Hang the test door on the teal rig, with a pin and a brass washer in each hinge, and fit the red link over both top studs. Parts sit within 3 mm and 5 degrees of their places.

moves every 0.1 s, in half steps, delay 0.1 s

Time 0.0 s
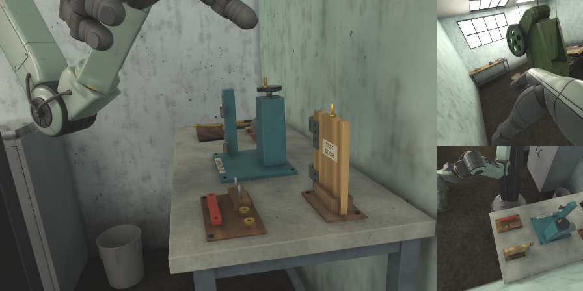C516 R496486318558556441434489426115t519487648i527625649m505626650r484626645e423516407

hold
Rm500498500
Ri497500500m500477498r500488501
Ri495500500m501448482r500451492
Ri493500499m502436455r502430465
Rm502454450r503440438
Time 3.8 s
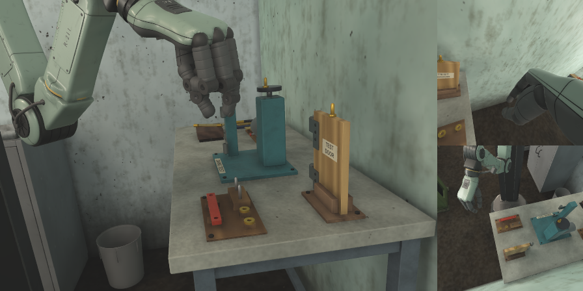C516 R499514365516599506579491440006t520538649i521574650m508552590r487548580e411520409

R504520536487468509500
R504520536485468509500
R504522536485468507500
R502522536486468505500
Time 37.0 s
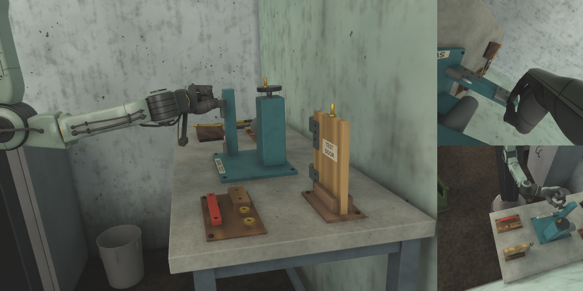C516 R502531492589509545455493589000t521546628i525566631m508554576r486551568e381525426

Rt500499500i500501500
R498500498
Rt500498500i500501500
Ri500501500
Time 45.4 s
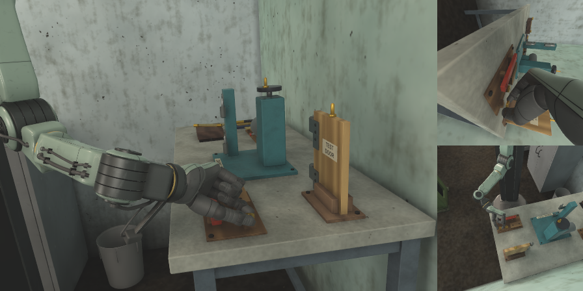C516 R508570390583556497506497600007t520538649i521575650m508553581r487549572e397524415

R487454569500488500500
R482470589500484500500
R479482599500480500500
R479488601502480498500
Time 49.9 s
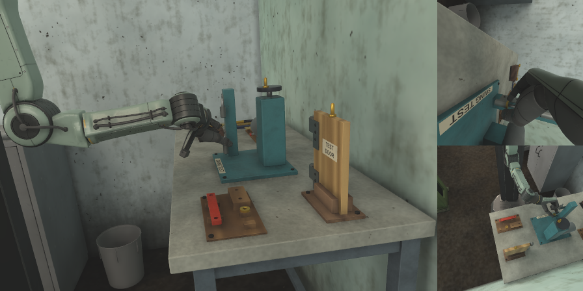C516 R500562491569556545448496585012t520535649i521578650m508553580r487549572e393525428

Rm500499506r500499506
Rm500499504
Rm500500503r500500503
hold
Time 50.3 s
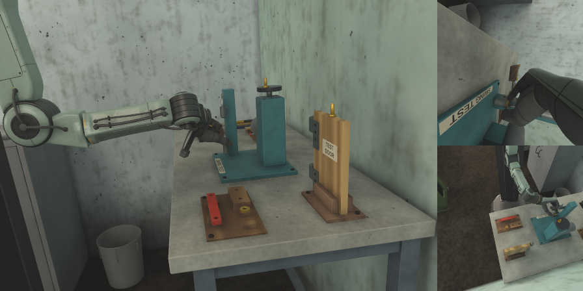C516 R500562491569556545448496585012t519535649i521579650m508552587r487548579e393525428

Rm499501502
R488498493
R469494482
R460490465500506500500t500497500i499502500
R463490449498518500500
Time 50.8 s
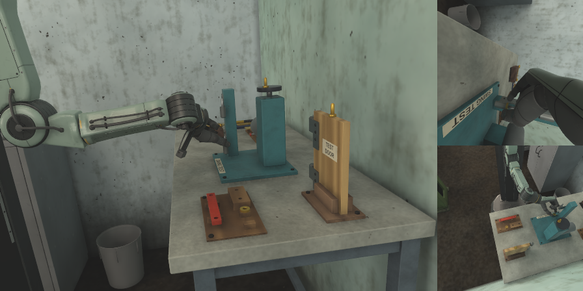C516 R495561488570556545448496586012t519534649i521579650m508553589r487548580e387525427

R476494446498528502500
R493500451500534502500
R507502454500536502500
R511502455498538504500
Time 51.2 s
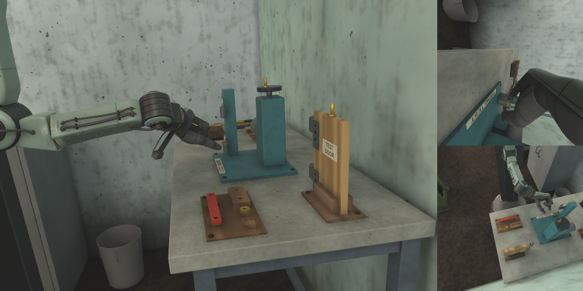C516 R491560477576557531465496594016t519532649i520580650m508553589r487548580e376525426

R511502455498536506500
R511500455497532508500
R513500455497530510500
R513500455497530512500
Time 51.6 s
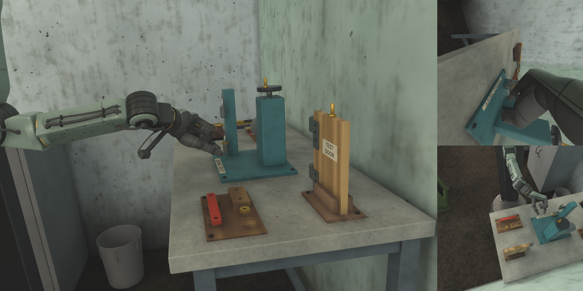C516 R494561466578561509491497600016t519532649i520581650m508553589r487548580e369524426

R511500461497528512500
R508500470497524510500
R508500476495520508500
R507500478496520506500
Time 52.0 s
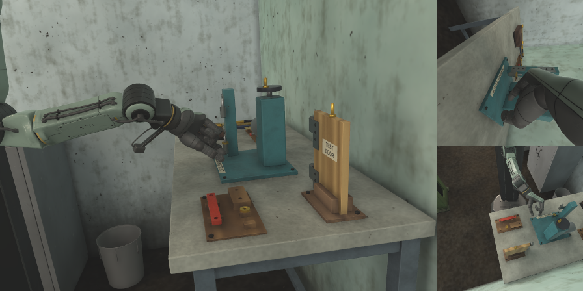C516 R496561457573568492512498599016t519532649i520581650m508553589r487548580e369524426

R507500478498520504500
R505502478498520504500
R505502478498520504500
R505500478496520502500
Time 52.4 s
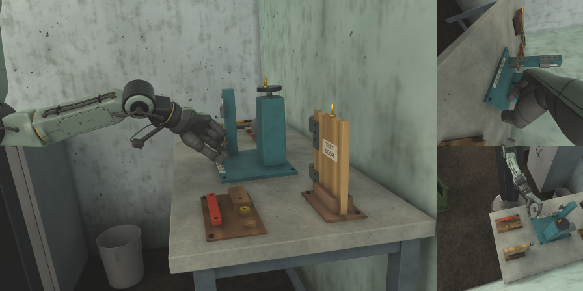C516 R498561451568571480527501596016t519532649i520581650m508553589r487548580e369524425

R507500478496522502500
R507500478498522502500
R507500478498522500500
R506502476498522500500
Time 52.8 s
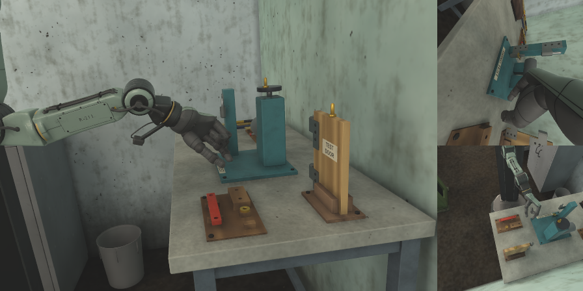C516 R499562446562571468542504591016t519532649i520581650m508553589r487548580e369524425

R506502476498520498500
R505500478498520496500
R505502478498520496500
R507502478498520496500
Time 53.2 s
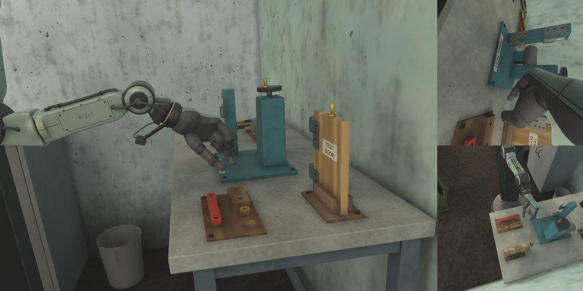C516 R500562439556570456558504581016t519532649i520581650m508553589r487548580e369524424

R508502472498524496500
R511502461501530492500
R513502455501534490500
R513502453503534490500
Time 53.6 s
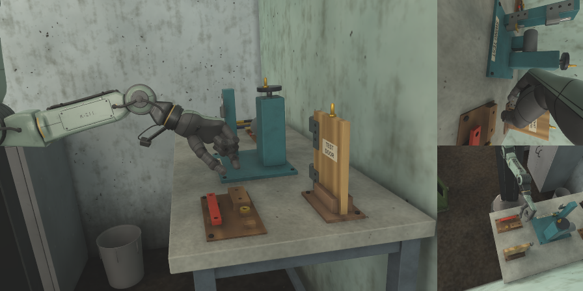C516 R502562433551568447571501570016t519532649i520581650m508553589r487548580e369524424

R513502453503534492500
R515502451500534498500
R515500451502536500500
R515500451502536500500
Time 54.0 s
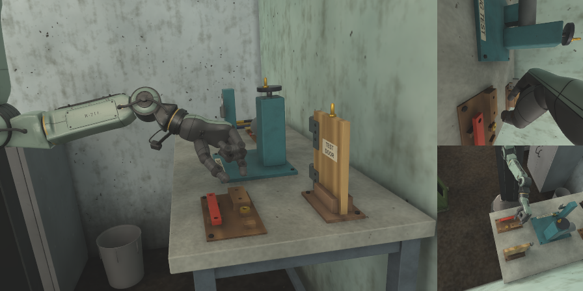C516 R504563422538567437587497549016t519532649i520581650m508553589r487548580e373525425

R515502451502536502500
R515502453502536502500
R513502461502532500500
R510500471500524500500
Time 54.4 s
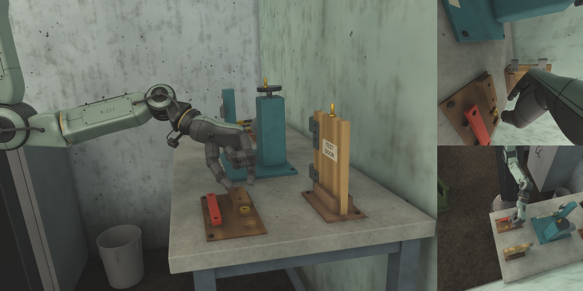C516 R507563410519569430597496523016t519532649i520581650m508553589r487548580e382525426

R507498480500514502500
R503500492
hold
hold
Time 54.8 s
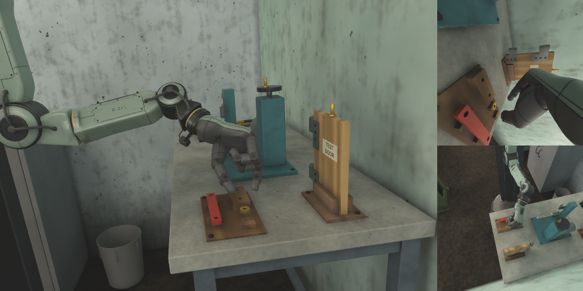C516 R508563406510569429599497511016t519532649i520581650m508553589r487548580e387525427

hold
hold
R500516496
R501530490
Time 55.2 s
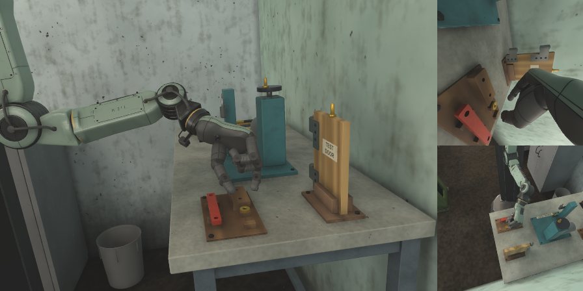C516 R508564406511569429599497512016t519532649i520581650m508553589r487548580e387525427

R499536488
R501534490
R500532494
R500524496
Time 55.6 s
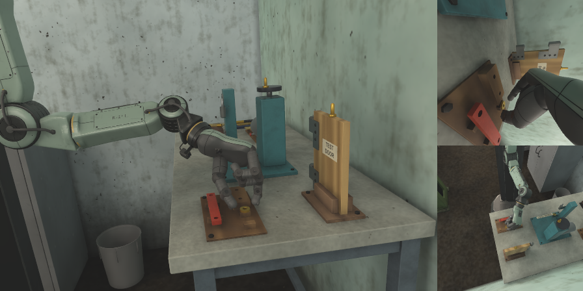C516 R508571403510569429599497512016t519532649i520581650m508553589r487548580e387525427

R500512498
hold
R500500500
Rt500502500i500497500
Rt500505500i501494500
Rt500505500i501494500
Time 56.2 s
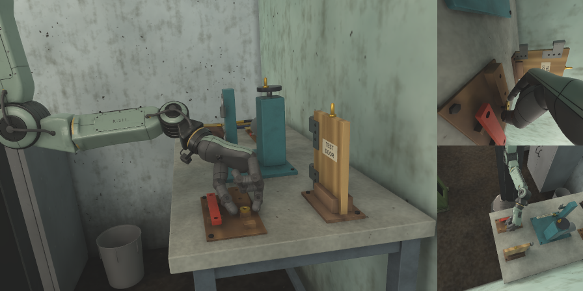C516 R508574403511569429599497512016t519532649i520580650m508553589r487548580e387525427

Rt500505500i501493500
Rt500499500i500494500
Rt500501499i500497499
Rt501505499i501495498m500500498r500500498
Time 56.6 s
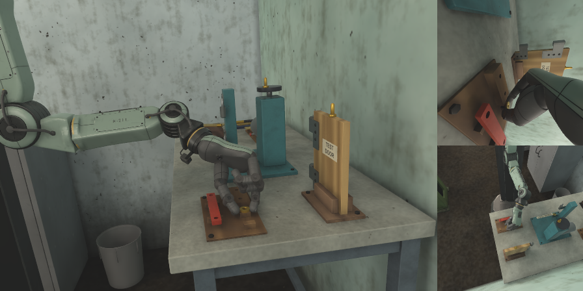C516 R508574403511569429599497512009t519535649i521574651m507553589r487548580e387525427

Ri501496498m501500496r500500496
Rt501506499i501495499
Rt500505499m500500496r500500496
Rm500500496
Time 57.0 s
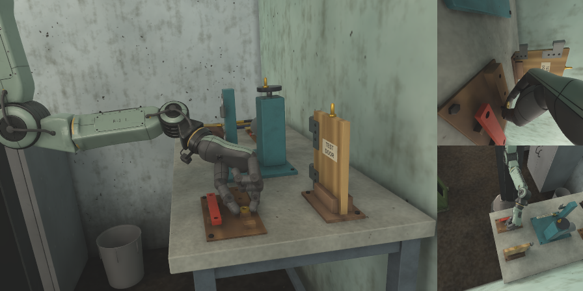C516 R508574403511569429599497512008t520537649i521574650m508553586r487548576e387525427

Ri500494498m500500496r500501497
hold
R498496500t501505499i501494498m500500498r500501498
R498476500
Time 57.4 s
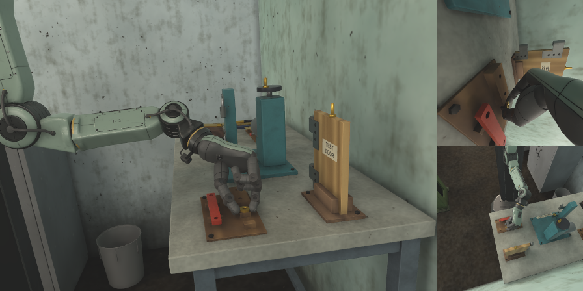C516 R508574403511569429599497512008t519536649i521573650m508553582r487549573e387525427

R498456504500498500500i501495499
R495444518500486500500t500504499i500496499
R490442533500476500500m500500501r500500501
R487452545500470500500
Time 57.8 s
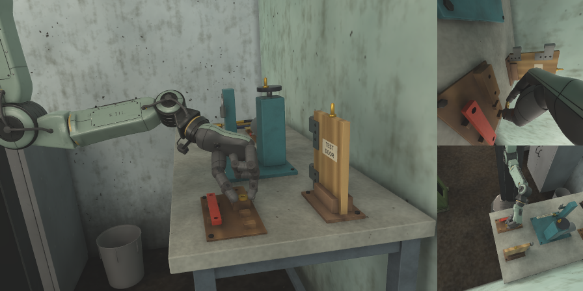C516 R508566405514569429599497516008t519536649i521573650m508553580r487550572e385525427

R485466549500466500500
R485474549500464500500
R487474549500462500500
R487474549500462500500t501505499i501495499
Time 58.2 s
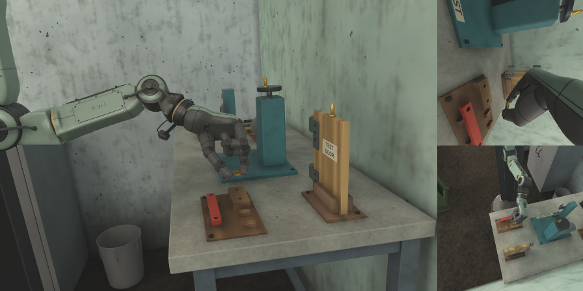C516 R505557416531569435591497540008t519536649i521573650m508553581r487550573e376525425

R485474549502464500500t501506499r500500499
R487474549502464500500m500500499
R487476547502464502500
R487476547502464504500i501494498
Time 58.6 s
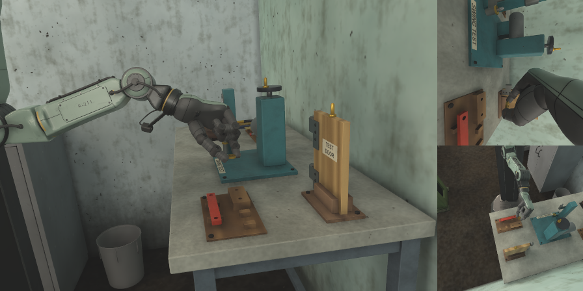C516 R503551427548569446576497564007t519537649i521573651m508553581r487550572e370524425

R489474547500464502500
R489474547500464502500
R487476547502462500500
R487474547502462498500
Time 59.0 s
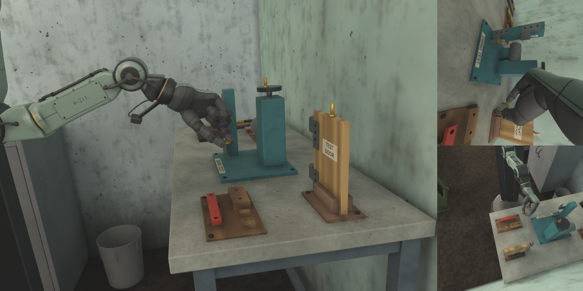C516 R500545439560570461556498583007t519537649i522573650m508553580r487550572e369524425

R487474547502464498500
R489476547502464500500
R491476547502464500500
R491474547502464500500
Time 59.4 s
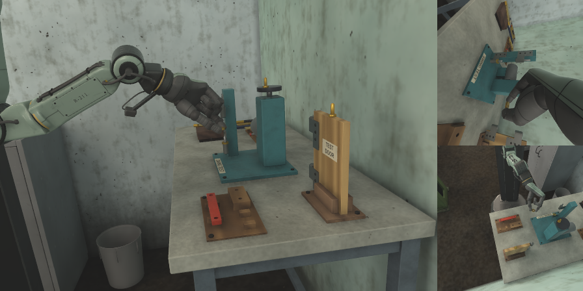C516 R497538452570569482527497596007t519537649i522573650m508553580r487550572e372524426

R491476547500464502500
R491474547500462502500
R491474547502462502500
R491476545502464502500
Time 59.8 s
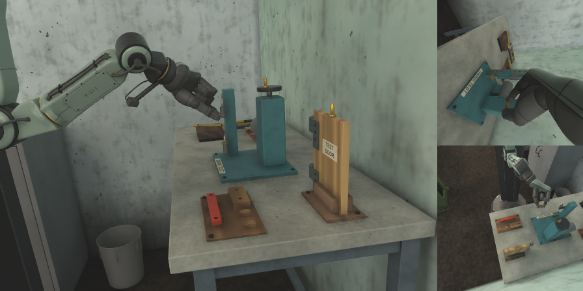C516 R495533462573569500503497600007t519537649i522573650m508553580r487550572e377525426

R491476545500464502500
R493476548500464502500
R493474548502462502500
R495474548502462502500
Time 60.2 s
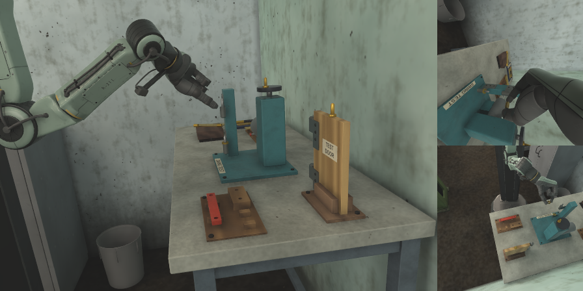C516 R492527473570569519476497597007t519537649i522573650m508553580r487550572e388525427

R499478550500466502500
R517490551500472502500
R533502548500480502500
R539510539500490500500
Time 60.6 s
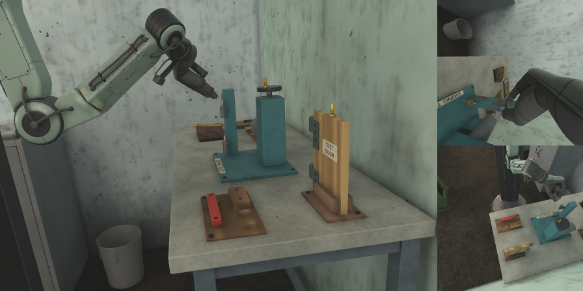C516 R493523485562569537452497588007t519537649i522573650m508553580r487550572e401524429

R536512527500496500500
R521508513
hold
Rt501504499i500496499
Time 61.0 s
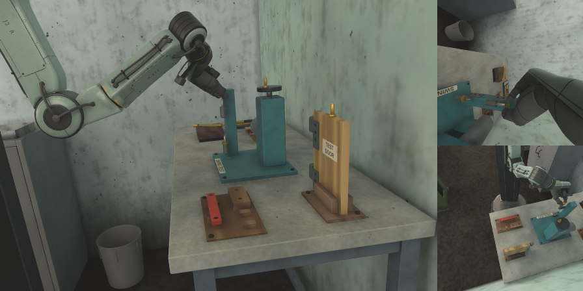C516 R500525491560570539447497585007t519537649i522573650m508553580r487550572e410522431

hold
Rm500500501r500500501
hold
hold
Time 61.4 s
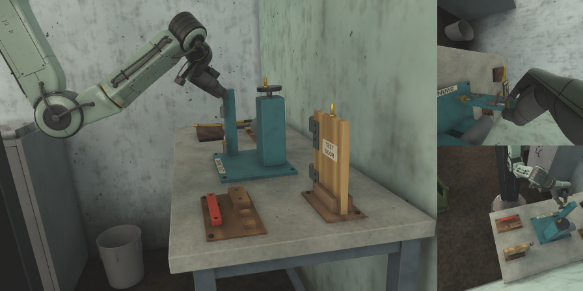C516 R500525491560570539448497585008t520536649i521573650m508553581r487550572e409522431

hold
R498506500
R496514500
R498518500
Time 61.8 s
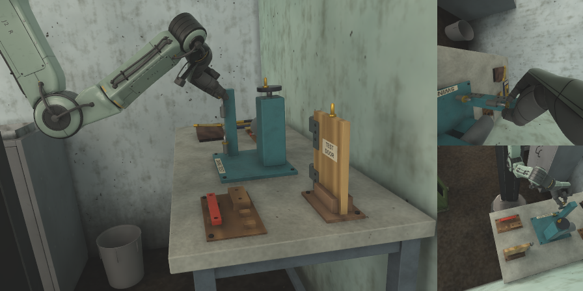C516 R499526491560570539448497585008t520536649i521573650m508553581r487550573e409522431

R500520500
R500522498
R500524498
R500516500
